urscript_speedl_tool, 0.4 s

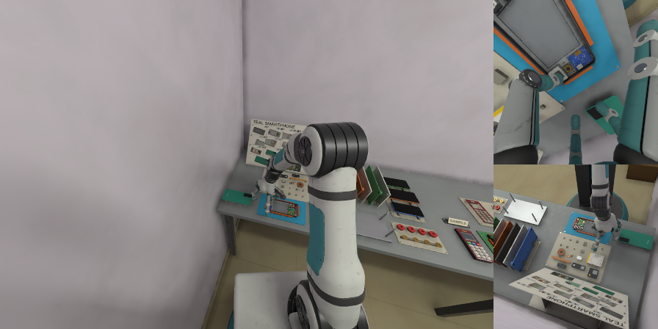R 90 744 535, -17 99 4, -96 -17 24, 73, tips 0 -45 147, 113 -37 129, 26 36 147, -26 36 147, -107 -35 135. Base. Camera 780, 0 69 73, 100 0 0

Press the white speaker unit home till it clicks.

speedl(in_tool([0.003, -0.010, 0.049, 0.00, 0.00, 0.00]), a=5)
rq_move(138)
set_thumb([0.000, 0.000, 0.000])
set_index([0.000, 0.000, 0.000])
set_middle([0.000, 0.000, 0.000])
set_ring([0.000, 0.000, 0.000])
set_little([0.000, 0.000, 0.000])
set_base([-0.001, -0.001, -0.001])
